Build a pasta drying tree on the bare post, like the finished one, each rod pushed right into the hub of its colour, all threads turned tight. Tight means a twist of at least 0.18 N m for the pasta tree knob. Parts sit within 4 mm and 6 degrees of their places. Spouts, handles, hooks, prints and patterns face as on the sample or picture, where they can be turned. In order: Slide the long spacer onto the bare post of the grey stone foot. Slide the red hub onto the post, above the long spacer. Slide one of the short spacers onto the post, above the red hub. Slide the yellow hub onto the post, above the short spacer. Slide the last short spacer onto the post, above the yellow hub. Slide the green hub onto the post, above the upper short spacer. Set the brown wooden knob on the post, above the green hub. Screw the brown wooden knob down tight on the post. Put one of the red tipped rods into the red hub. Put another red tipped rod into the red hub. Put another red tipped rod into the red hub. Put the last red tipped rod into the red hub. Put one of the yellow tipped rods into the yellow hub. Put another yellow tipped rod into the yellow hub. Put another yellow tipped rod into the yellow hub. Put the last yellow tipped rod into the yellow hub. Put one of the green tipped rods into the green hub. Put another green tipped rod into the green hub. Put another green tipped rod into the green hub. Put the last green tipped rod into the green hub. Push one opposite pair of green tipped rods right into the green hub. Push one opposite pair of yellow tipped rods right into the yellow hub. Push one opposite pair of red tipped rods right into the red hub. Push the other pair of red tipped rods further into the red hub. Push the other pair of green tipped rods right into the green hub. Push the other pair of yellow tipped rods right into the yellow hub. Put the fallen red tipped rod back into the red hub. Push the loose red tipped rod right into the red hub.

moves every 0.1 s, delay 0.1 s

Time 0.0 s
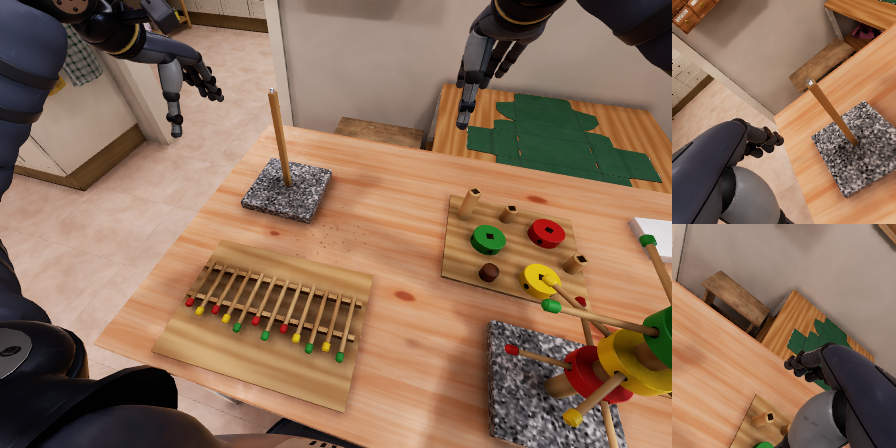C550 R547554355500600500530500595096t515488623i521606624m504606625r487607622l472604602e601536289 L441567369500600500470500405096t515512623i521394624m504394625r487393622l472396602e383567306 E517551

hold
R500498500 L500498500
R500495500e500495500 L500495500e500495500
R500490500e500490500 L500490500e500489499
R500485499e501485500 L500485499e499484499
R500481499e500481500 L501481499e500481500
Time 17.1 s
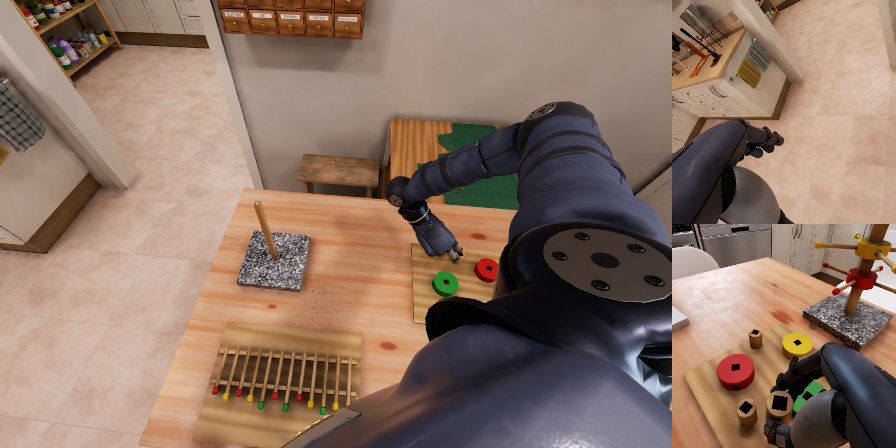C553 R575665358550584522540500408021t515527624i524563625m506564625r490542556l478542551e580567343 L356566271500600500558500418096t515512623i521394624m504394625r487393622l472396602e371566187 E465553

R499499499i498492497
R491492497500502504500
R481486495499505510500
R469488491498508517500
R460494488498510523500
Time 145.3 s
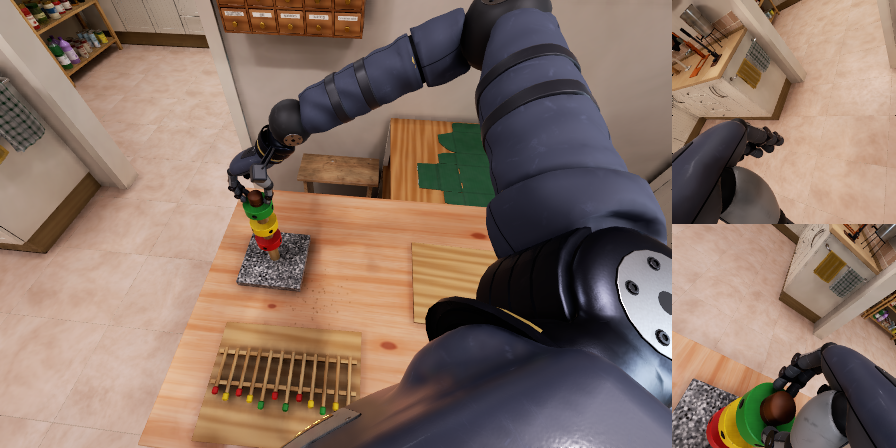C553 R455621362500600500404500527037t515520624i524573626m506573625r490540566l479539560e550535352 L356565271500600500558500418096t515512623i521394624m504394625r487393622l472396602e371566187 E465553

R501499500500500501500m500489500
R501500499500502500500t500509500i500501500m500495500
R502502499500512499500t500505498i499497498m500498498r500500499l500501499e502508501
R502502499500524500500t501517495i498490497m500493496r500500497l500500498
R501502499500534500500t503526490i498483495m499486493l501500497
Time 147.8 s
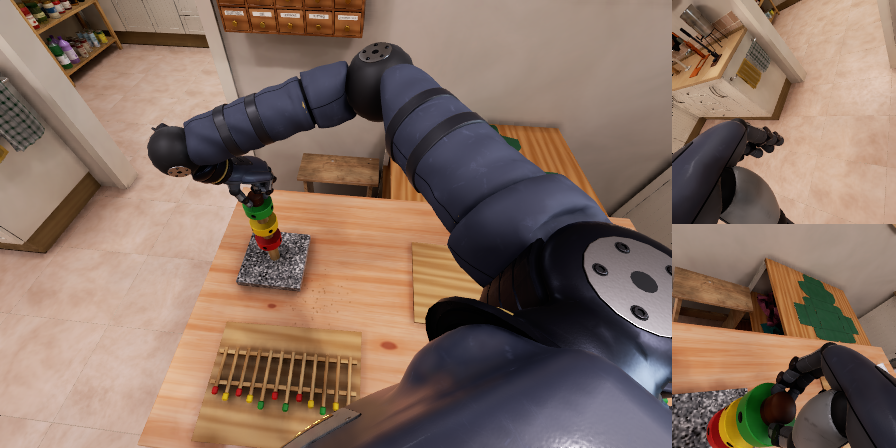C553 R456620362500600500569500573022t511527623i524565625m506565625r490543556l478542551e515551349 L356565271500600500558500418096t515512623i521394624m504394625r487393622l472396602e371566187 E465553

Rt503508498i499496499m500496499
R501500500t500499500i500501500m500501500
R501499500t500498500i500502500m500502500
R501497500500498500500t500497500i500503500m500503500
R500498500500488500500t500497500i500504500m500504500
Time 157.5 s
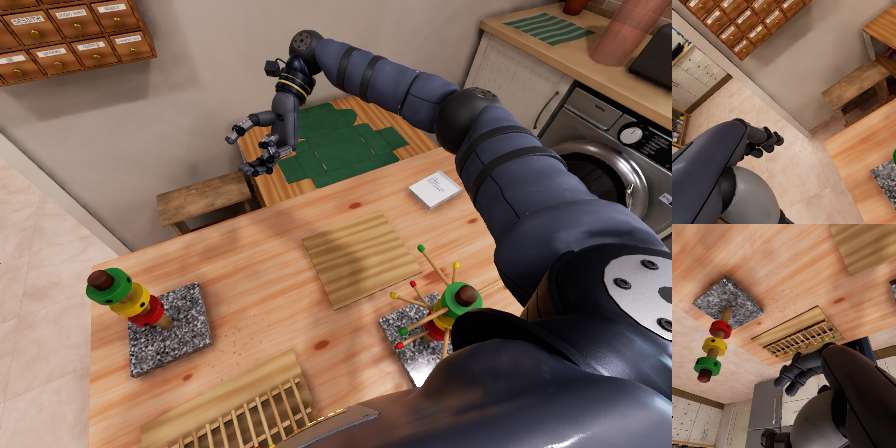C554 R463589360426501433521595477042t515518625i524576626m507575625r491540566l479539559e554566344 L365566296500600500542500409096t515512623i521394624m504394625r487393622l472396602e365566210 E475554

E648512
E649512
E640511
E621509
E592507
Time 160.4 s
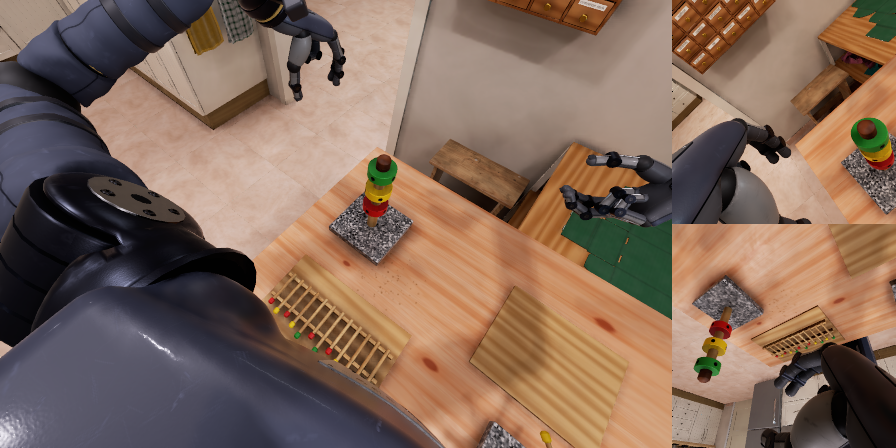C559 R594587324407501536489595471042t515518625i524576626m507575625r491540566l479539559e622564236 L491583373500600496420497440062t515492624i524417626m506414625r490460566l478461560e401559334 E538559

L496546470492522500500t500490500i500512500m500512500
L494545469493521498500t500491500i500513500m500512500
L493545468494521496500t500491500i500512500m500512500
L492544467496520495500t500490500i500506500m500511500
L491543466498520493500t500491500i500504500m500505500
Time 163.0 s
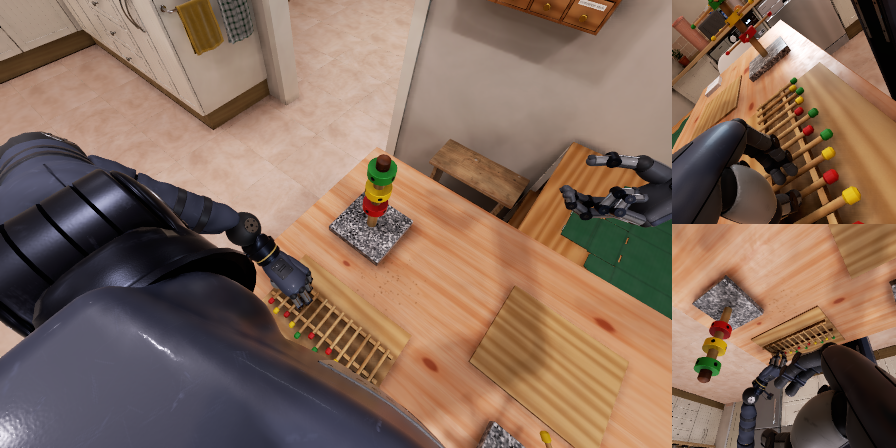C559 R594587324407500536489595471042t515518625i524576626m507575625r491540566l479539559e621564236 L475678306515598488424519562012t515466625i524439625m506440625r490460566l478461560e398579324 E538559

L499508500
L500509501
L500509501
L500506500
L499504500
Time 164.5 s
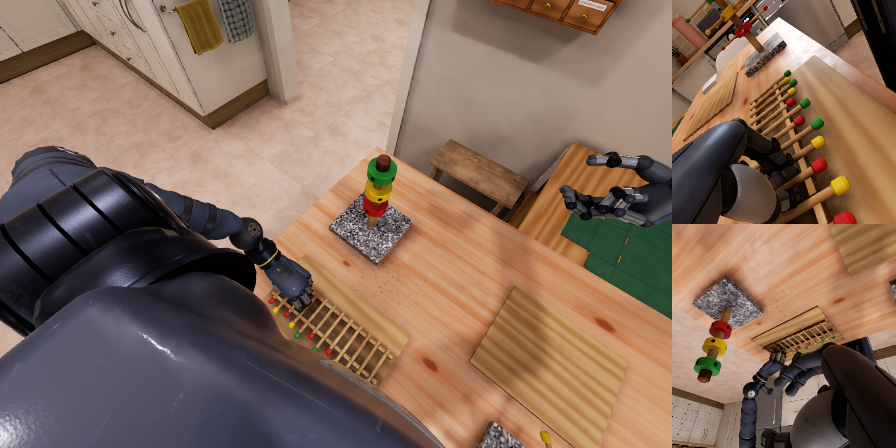C559 R594587324407500536489595471042t515518625i524576626m507575625r491540566l479539559e621564236 L475684306515598487424519562006t515464625i524442626m506443626r490460566l478461560e399583322 E538559

Lt500495498i499502499m500503498r500500499
Lt501490497i498502498m500505498r500500498l500499498
Lt501486495i498504497m500507497r500500497l501500497
L500497500t501487496r500500497l501499497
L500494500i499506498r500500497l501499497
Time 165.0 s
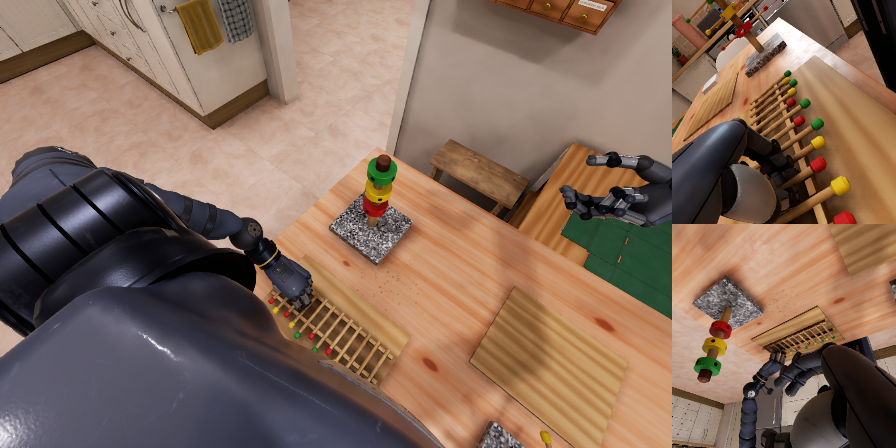C559 R594587324407500536489595471042t515518625i524576626m507575625r491540566l479539559e621564236 L475684306515598487424520562003t515462624i523444626m506444626r490460564l479461558e399584322 E538559

L500491500t501489497r500500497
L500488499r500500497l500500498
L500487500r500500497l500500498
L500488500
L500491500r500499497l500499498
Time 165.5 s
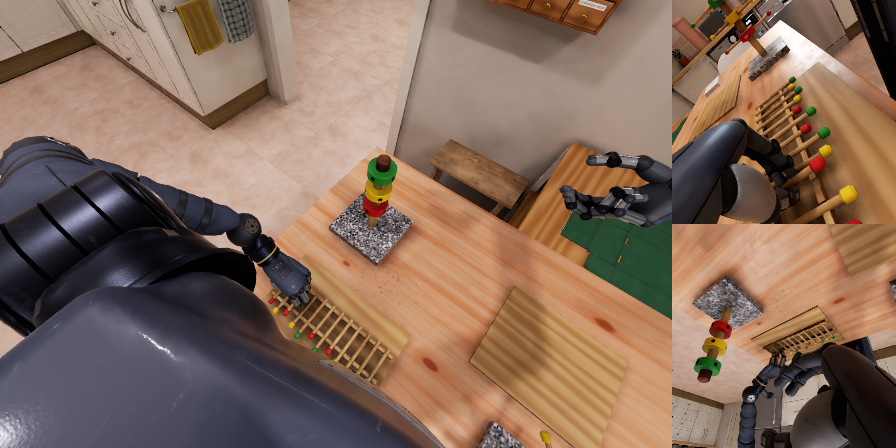C559 R594587324407500536489595471042t515518625i524576626m507575625r491540566l479539559e621564236 L475679306515598487424520562003t515462625i524444626m506445626r490460560l479460554e398579324 E538559

L500495500
L500497500
Lr499499499l500499499
hold
hold
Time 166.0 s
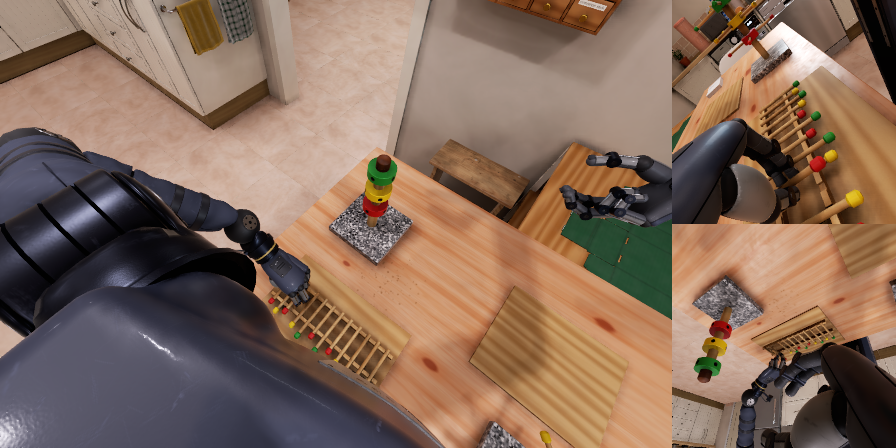C559 R594587324407500536489595471042t515518625i524576626m507575625r491540566l479539559e621564236 L475676306515598487424520562003t515462625i524444626m506445626r490459557l478458552e397577324 E538559

L501496493497500503500r500499499
L502491485493500507500
L503486479489500512500
L503483476488500515500
L503484477490500518500
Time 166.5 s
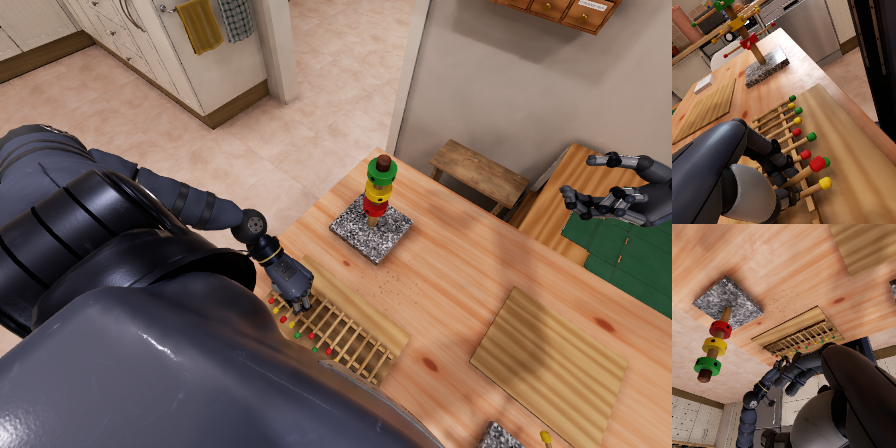C559 R594587324407501536489595471042t515518625i524576626m507575625r491540566l479539559e622564236 L475672300505597478422518560003t515462625i524444626m506445626r490458556l478458551e399577326 E538559

L502486479492500520500
L502489482495500520500
L502491485499499521500
L502493490503498522500
L503496495508497522500
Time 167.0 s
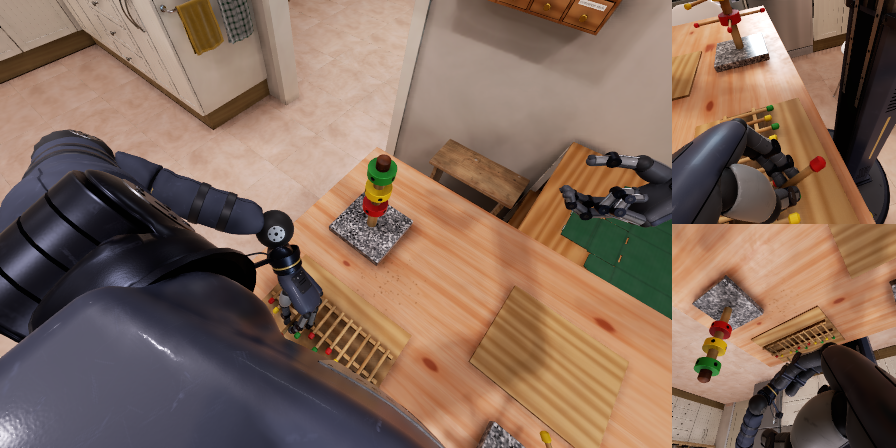C559 R594587324407501536489595471042t515518625i524576626m507575625r491540566l479539559e622564236 L475665289467588468419491559003t515462625i524444626m506445626r490458556l478458551e404582329 E538559

L505500500512495521500
L507502505515493519500
L509504509518491517500e522519504
L510507512521490514500
L513508515522489510500
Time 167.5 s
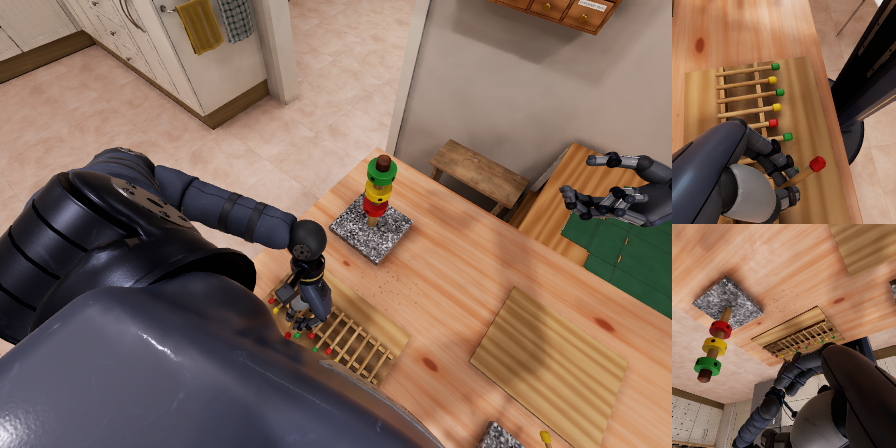C559 R594587324407501536489595471042t515518625i524576626m507575625r491540566l479539559e621564236 L477665291439578484424449540003t515462625i524444626m506445626r490458556l478458551e414592331 E538559

L515508518522489508500
L517508520522489505500
L520509521523488502500
L522509523523488500500
L524508524523488498500
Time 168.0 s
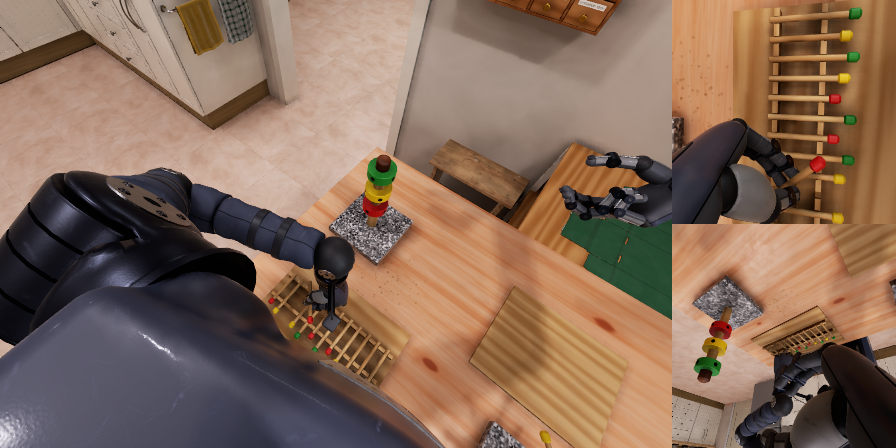C559 R594588324407501536489595471042t515518625i524576626m507575625r491540566l479539559e621564236 L487670303433574502426433496003t515462625i524444626m506445626r490458556l478458551e426603329 E538559

L527507525523488495500
L529507526522489492500
L531505526521490489500
L533503525520490487500e518510497
L535501525519491485500
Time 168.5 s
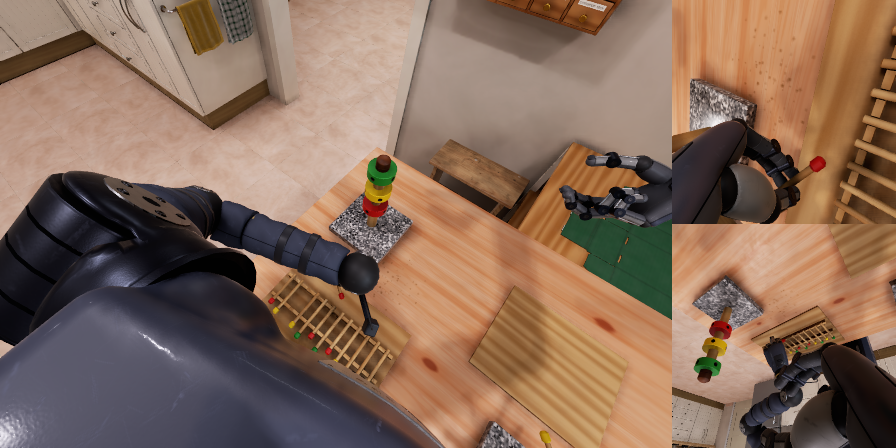C559 R594588324407501536489595471042t515518625i524576626m507575625r491540566l479539559e621564236 L503673318441579519423454455003t515462625i524444626m506445626r490458556l478458551e437611326 E538559

L536500525519493483500
L537498522517494481500
L537496520515495480500
L536493519514497478500e510504497
L536492518513498477500e508502498
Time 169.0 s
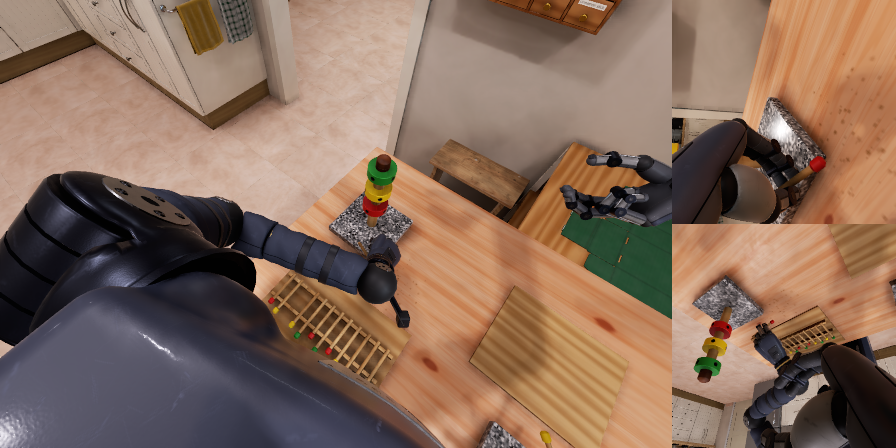C558 R594587324407501536489595471042t515518625i524576626m507575625r491540566l479539559e621564236 L524672331466586539423499436003t515462625i524444626m506445626r490458556l478458551e445615323 E538559

L535490516511499476500e505502497
L533488513509501475500e502502498
L529486512507503475500
L525484513506504475500
L520482514505505475500m499505498r500499500
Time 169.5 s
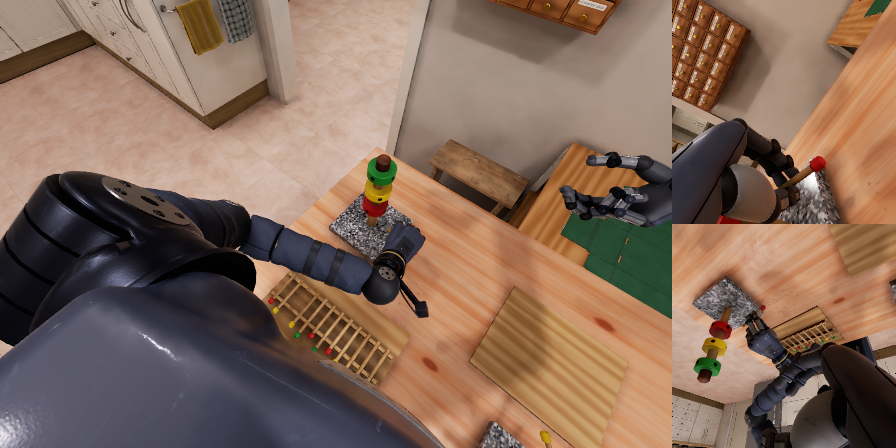C558 R594587324407500536489595471042t515518625i524576626m507575625r491540566l479539559e621564236 L544665339507584554433544440003t515462625i524444626m506445626r490458556l478458551e448617322 E538559

L513482515504507476500
L504483516503507479500
L497486517501505484500
L495490513500504491500
L496494507500502496500
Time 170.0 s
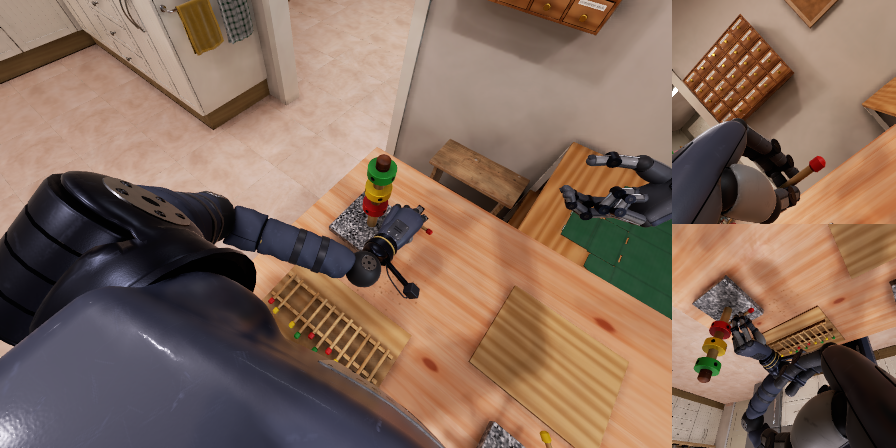C559 R594587324407501536489595471042t515518625i524576626m507575625r491540566l479539559e622564236 L549656348542572555448569449003t515462625i524444626m506444626r490457556l478458551e441613325 E538559

hold
L499500501
hold
L500500500
L500500500
L498501499e499498503
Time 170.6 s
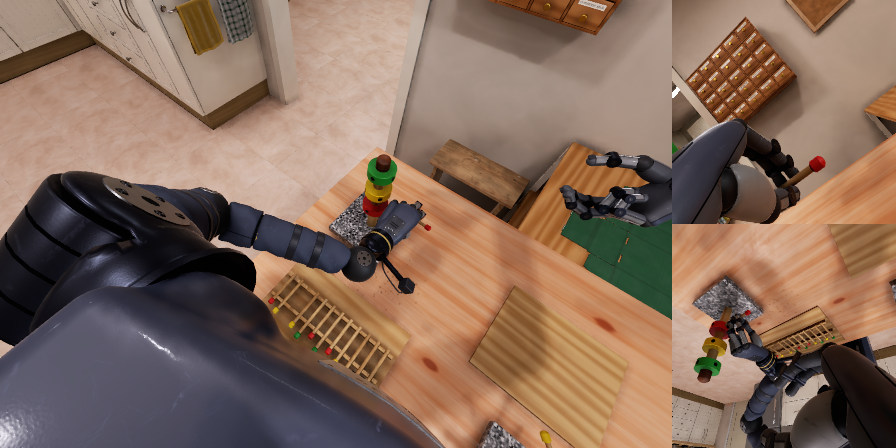C559 R594587324407500536489595471042t515518625i524576626m507575625r491540566l479539559e621564236 L549655349544571554449570450003t515462625i524444626m506444626r490457556l478458551e439612326 E538559

L495503499501501500500
L492505498
L489507497500501499500
L488507497500502499500
L489507498
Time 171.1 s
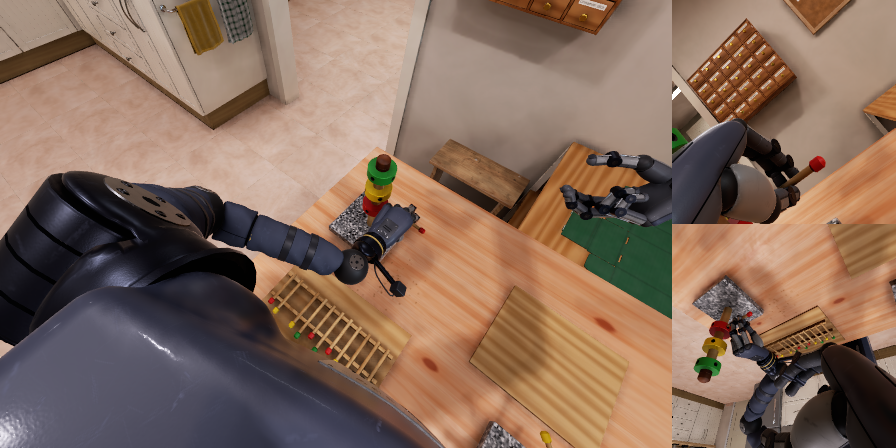C559 R594587324407500536489595471042t515518625i524576626m507575625r491540566l479539559e621564236 L545657348546570554449571451003t515462625i524444626m506444626r490457556l478458551e437611326 E538559

L493505498500501500500
L496503499
L498501500
L499501500
hold
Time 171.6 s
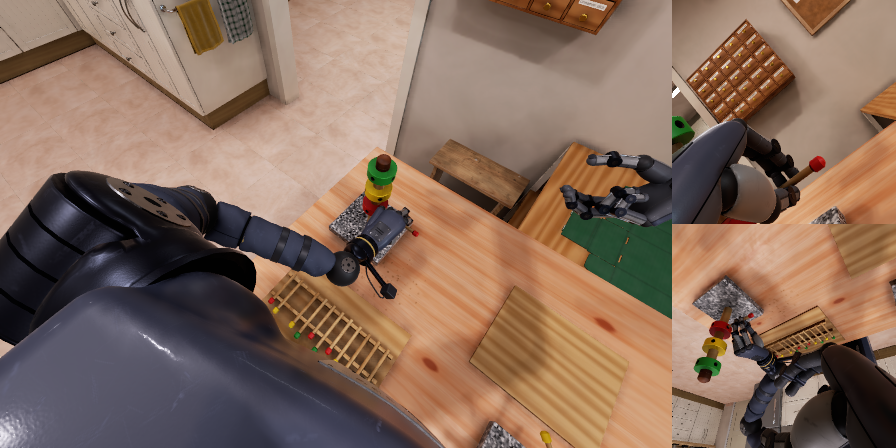C559 R594587324407500536489595471042t515518625i524576626m507575625r491540566l479539559e621564236 L542659348547570554448571452003t515462625i524444626m506444626r490457556l478458551e434610326 E538559

hold
L499499500
L498499501500501501500
L497499502
L497500503500500499500
L497500503502500497500
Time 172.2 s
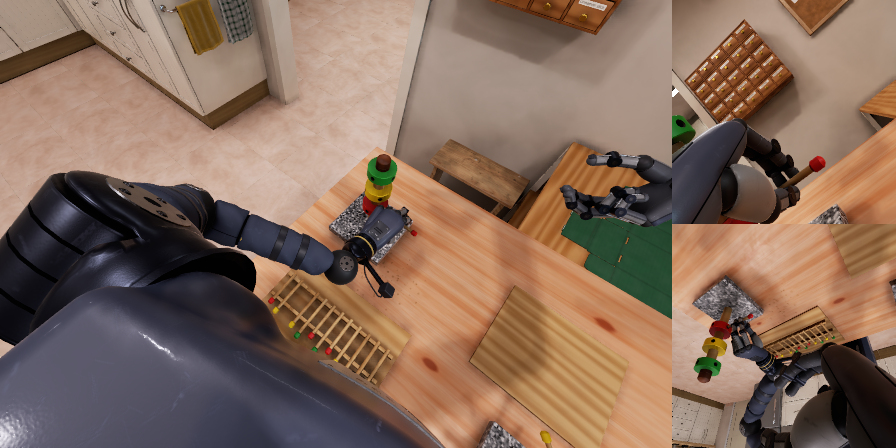C559 R594587324407500536489595471042t515518625i524576626m507575625r491540566l479539559e621564236 L541659348547571553447570453003t515462625i524444626m506444626r490457556l478458551e433610326 E538559

L497501502505500496500
L498501501506500495500
L498501501505500495500
L498501501503500496500t499490497
hold
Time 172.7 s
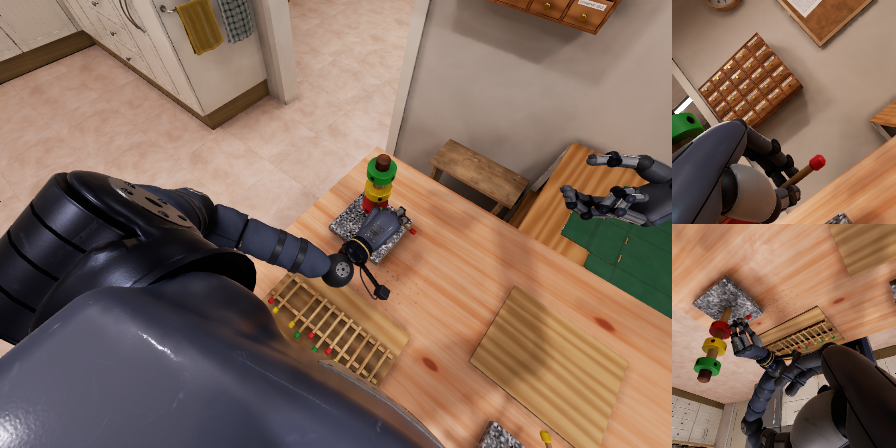C558 R594587324407500536489595471042t515518625i524576626m507575625r491540566l479539559e621564236 L540659349552563558453578458003t516462625i524444626m506444626r490457556l478458551e433611325 E538559

hold
L499499502495499505500
L499498502491499509500
L499498502494500507500
hold
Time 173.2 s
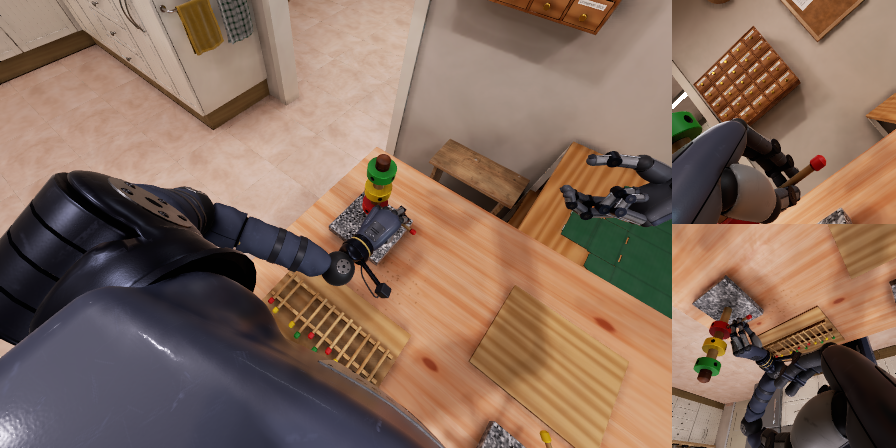C558 R594587324407500536489595471042t515518625i524576626m507575625r491540566l479539559e621564236 L540659349548569554449573453003t515462625i524444626m506444626r490457556l478458551e432610325 E538559

hold
L499500501
L499500500
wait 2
Lt499492497i499504498m500504498
Lt500497499i500502499m500501499
Lt500501500i500499500m500499500
Lt500502500i500498500m500498500
Lt500503500i500497500m500497500
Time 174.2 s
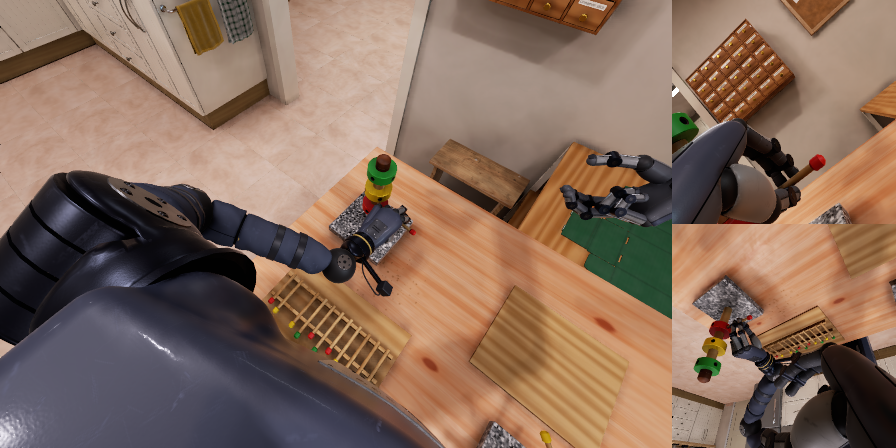C558 R594587324407500536489595471042t515518625i524576626m507575625r491540566l479539559e621564236 L540659349547571553447571453004t516463625i524443626m506443626r490457556l478458551e432609326 E538559

Lt500504500i500496500m500496500
Li500497500r500501502l500501501
Li500499500l500502503
Lr500502506l501503504
Lt500499500m500501500r500501504l501501505
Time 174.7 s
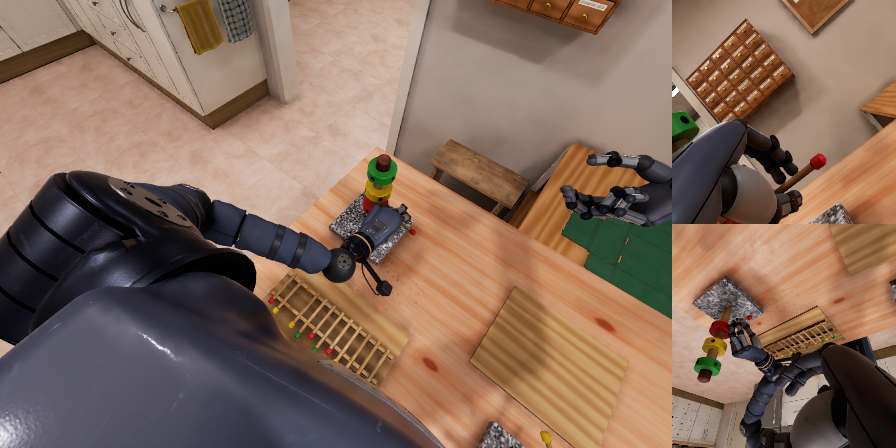C559 R594587324407500536489595471042t515518625i524576626m507575625r491540566l479539559e621564236 L540659349547571553447571452013t516467625i524439626m506439626r490458558l478459552e432609326 E538559

hold
L499496496r500500502l500500503
L497492492r500500502
L496492492r500500502l500500502
L495492492500499501500r500500502e497496502
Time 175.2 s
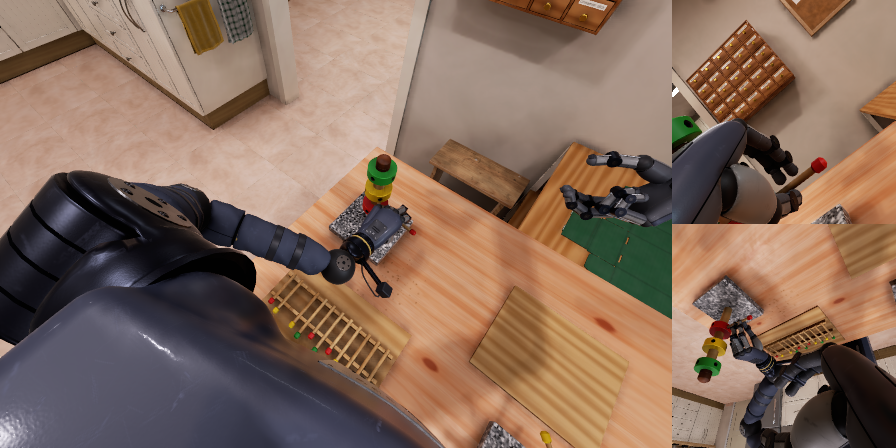C559 R594587324407500536489595471042t515518625i524576626m507575625r491540566l479539559e621564236 L540658348547571553447571453012t516467625i524439626m506440626r490459563l479461558e431609326 E538559

L490487489500497504500
L484481486500495507500r500500502
L473480489499492513500r500501501
L465481495498490519500
L462490503497490523500
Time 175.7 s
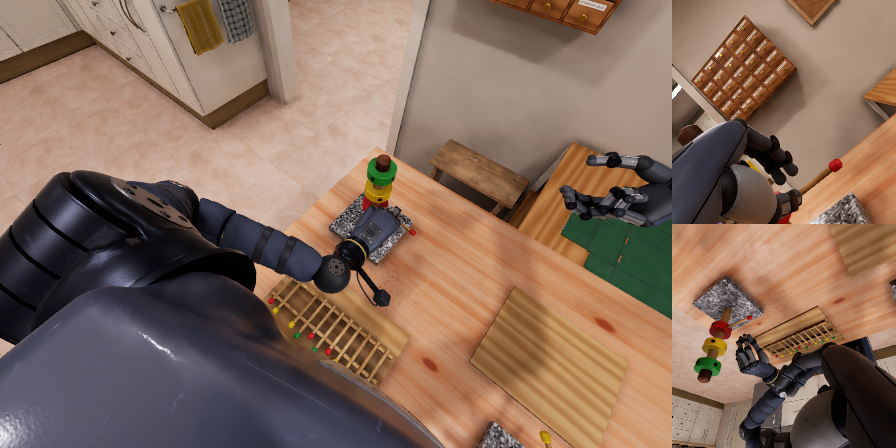C559 R594588324407500536489595471042t515518625i524576626m507575625r491540566l479539559e621564236 L531650342534576556443564448012t516466625i524439626m506440626r490459566l478460559e426606326 E538559

L462500510495491525500e493486510
L462506512492493524500e493483512
L461511511490495524500e490482510
L461514507488498523500e489480509
L462515503486501522500
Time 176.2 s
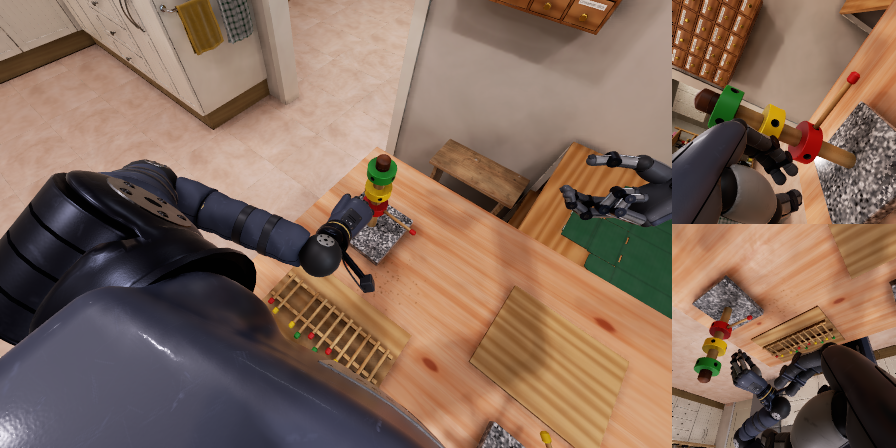C559 R594587324407500536489595471042t515518625i524576626m507575625r491540566l479539559e621564236 L508650345489587548431528434012t516466625i524439626m506440626r490460566l478460559e420598330 E538559

L464515499484504520500
L466515495482506518500
L468514491481509515500
L471512488480511513500
L473511486480513511500
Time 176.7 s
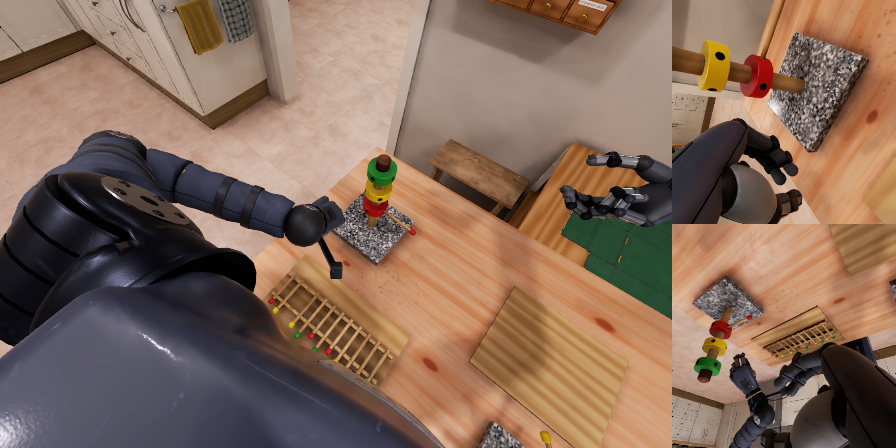C559 R594587324407500536489595471042t515518625i524576626m507575625r491540566l479539559e621564236 L487659343460588524422481440012t516466625i524439626m506440626r490460566l478460559e412585334 E538559

L475510484480515508500
L478509483480516506500
L481507482480517503500
L483506481481518500500
L484505481481518498500
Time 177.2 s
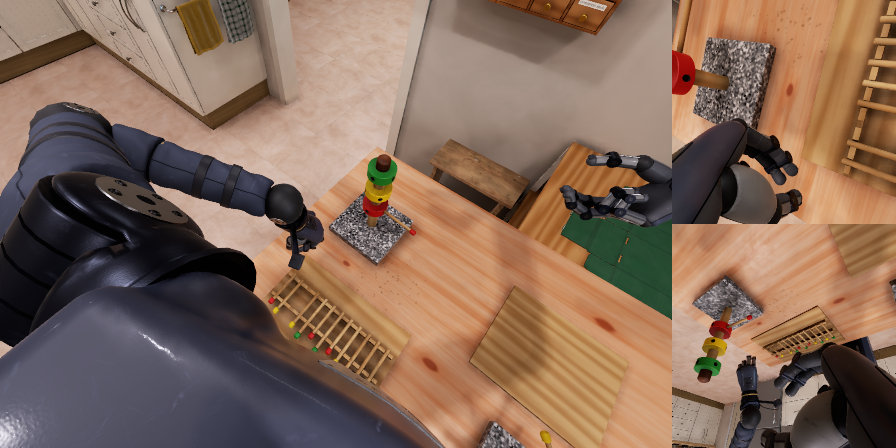C559 R594587324407500536489595471042t515518625i524576626m507575625r491540566l479539559e622564236 L474664334451587505415453477012t516466625i524439626m506440626r490460566l478460559e406574334 E538559

L486504482482518496500
L489503483484518493500
L491503483486518490500
L492503484487517489500
L493503486489515488500
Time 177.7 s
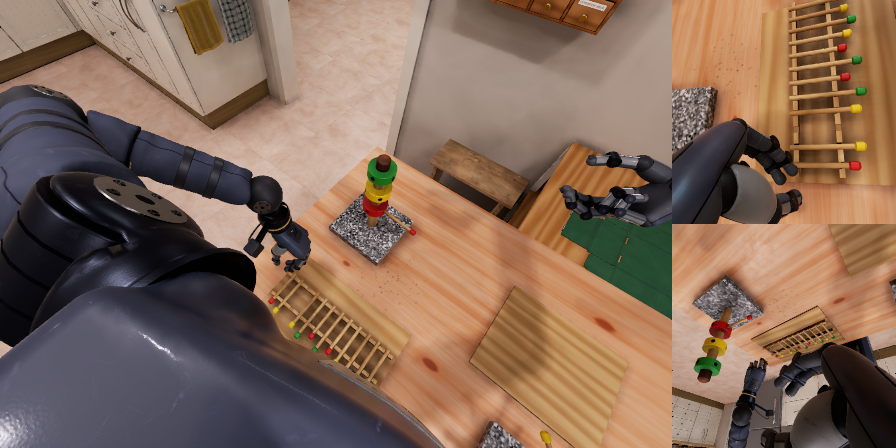C559 R594587324407500536489595471042t515518625i524576626m507575625r491540566l479539559e621564236 L467666324459591493410461522012t516466625i524439626m506440626r490460566l478460559e401567333 E538559

L495503488491513487500
L495503490493512486500
L496503491495511485500
L497504492497509485500
L498506494498508485500
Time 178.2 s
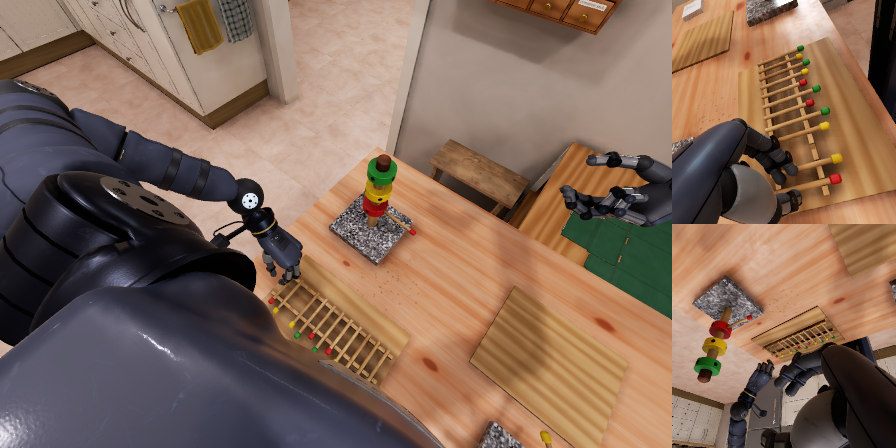C559 R594587324407500536489595471042t515518625i524576626m507575625r491540566l479539559e621564236 L465668317480597486413489548012t516466625i524439626m506440626r490460566l478460559e399564331 E538559

L498508495500508485500
L498509496501507485500
L498512497501506486500
L499515499502505487500
L499514500502503491500
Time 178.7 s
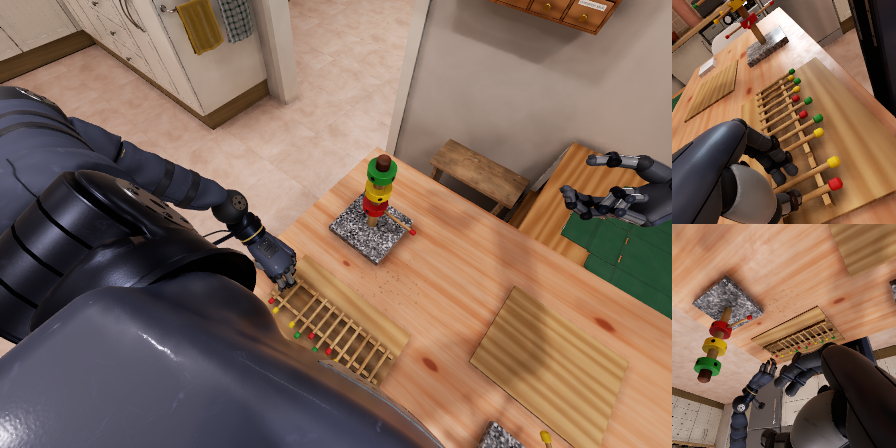C559 R594587324407500536489595471042t515518625i524576626m507575625r491540566l479539559e621564236 L464672315503599486420511559012t516466625i524439626m506440626r490460566l478460559e398566330 E538559

L499510500501502494500
L500505500501501497500
L500502500
hold
hold
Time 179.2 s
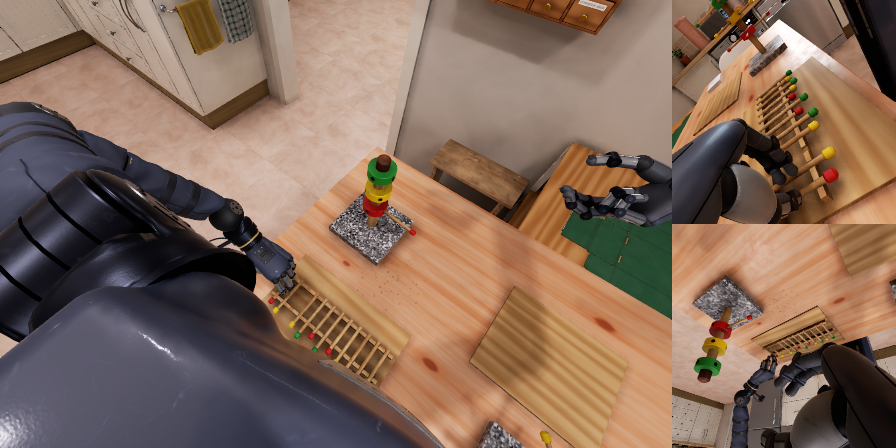C559 R594587324407500536489595471042t515518625i524576626m507575625r491540566l479539559e622564236 L465678315515598488424519562012t516466625i524439626m506440626r490460566l478460559e398570329 E538559

L500502500
L500504500
L499507499499500500500
L499509499
L500509499
L500508500
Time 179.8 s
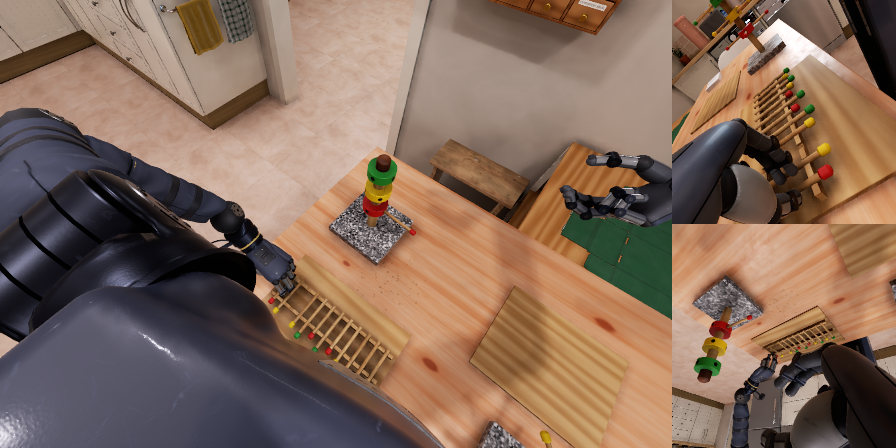C559 R594587324407501536489595471042t515518625i524576626m507575625r491540566l479539559e621564236 L464680315515598487424519562012t516466625i524439626m506440626r490460566l478460559e399573328 E538559

L500507500
L500504500
L500502500
hold
hold
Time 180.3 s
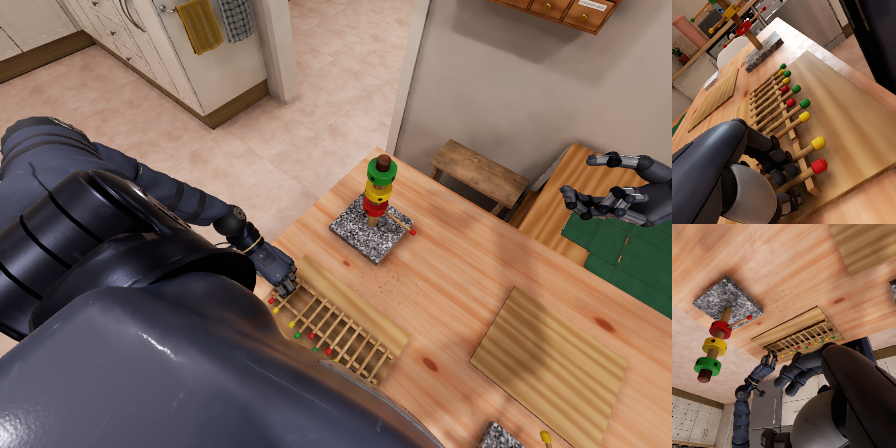C559 R594587324407501536489595471042t515518625i524576626m507575625r491540566l479539559e622564236 L464684315515598487424520562012t516466625i524439626m506440626r490460566l478460559e400576328 E538559

Lm501500500
Lt499494500i500505500m501505500
L499500500500500501500m500506500
Lt500493499i500506499m500507499
Lt500497499i500502500m500502499
Lt501492498i499503499m500504498
